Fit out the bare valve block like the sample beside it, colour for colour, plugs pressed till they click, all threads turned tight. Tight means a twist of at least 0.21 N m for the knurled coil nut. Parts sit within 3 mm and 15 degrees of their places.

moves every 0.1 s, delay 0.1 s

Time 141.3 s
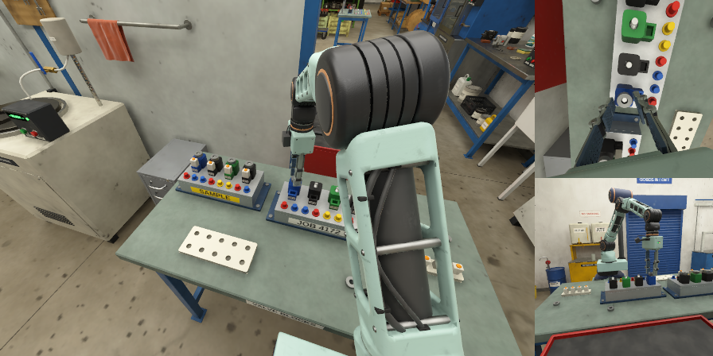C543 R523623384500600500518500402041e524521303 E517544

R500501501500446500500
R500501500499445500500
R500500499499445500500
R500500500500446501500
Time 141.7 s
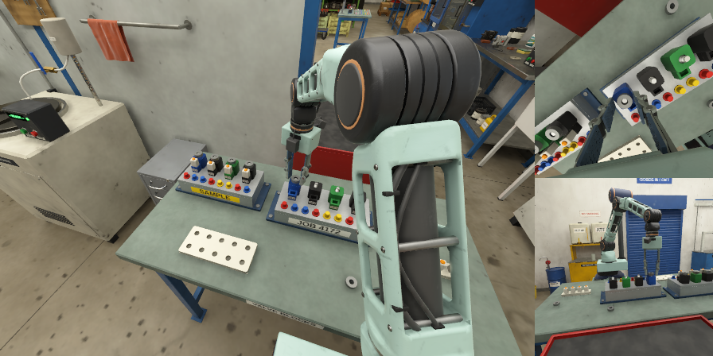C543 R524623385501600500585499447041e529521304 E517544

R500500500500445501500
R501500500500446500500
R500500500499446500500
R500500500499445500500
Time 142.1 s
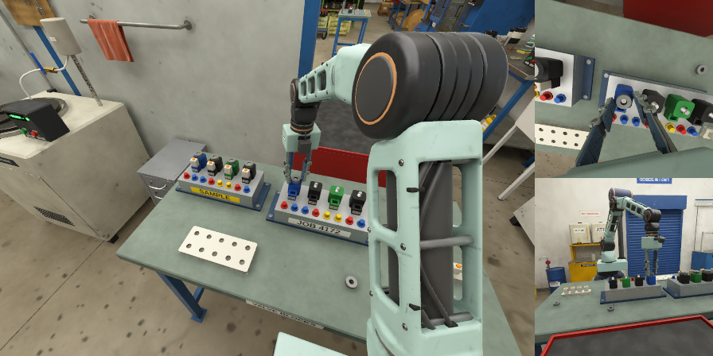C543 R524623385501600500597499526041e535520304 E517544

R500501500500445501500
R500501499500446501500
R500500499500447500500
R500500500500445500500
